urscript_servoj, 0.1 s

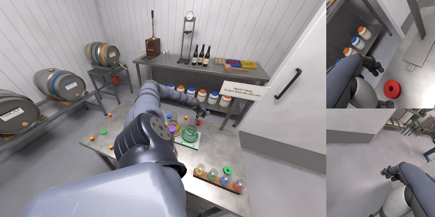R joints 104 33 -76 110 -108 97 -106, 516 -82 444, 0 0 -100, 100 0 0, 96, tips 15 -12 123, 21 106 124, 4 106 125, -13 107 122, -28 104 102. L joints 44 78 -72 80 58 -30 43, 510 581 71, 0 0 -100, -93 -37 1, 61, tips 15 -9 124, 24 -85 125, 6 -85 125, -10 -41 66, -22 -39 60. Torso joints 755. Head 75 41. Camera 73 82 695, 20 73 -66, 96 -27 0
servoj([1.8178, 0.5747, -1.3320, 1.9238, -1.8794, 1.6959, -1.8517]) # right
rq_move(0) # right
set_thumb([0.015, -0.012, 0.123]) # right
set_index([0.021, 0.106, 0.124]) # right
set_middle([0.004, 0.106, 0.125]) # right
set_ring([-0.013, 0.107, 0.122]) # right
set_little([-0.028, 0.104, 0.102]) # right
servoj([0.7629, 1.3575, -1.2544, 1.3878, 1.0097, -0.5234, 0.7583]) # left
rq_move(93) # left
set_thumb([0.015, -0.009, 0.124]) # left
set_index([0.024, -0.085, 0.125]) # left
set_middle([0.006, -0.085, 0.125]) # left
set_ring([-0.010, -0.041, 0.066]) # left
set_little([-0.022, -0.039, 0.060]) # left
set_torso([0.755])
set_head([1.3006, 0.7148])

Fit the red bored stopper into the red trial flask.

servoj([0.7573, 1.3520, -1.2552, 1.3830, 1.0007, -0.5183, 0.7669]) # left
set_ring([-0.010, -0.041, 0.065]) # left
set_little([-0.022, -0.040, 0.059]) # left
set_head([1.2988, 0.7152])
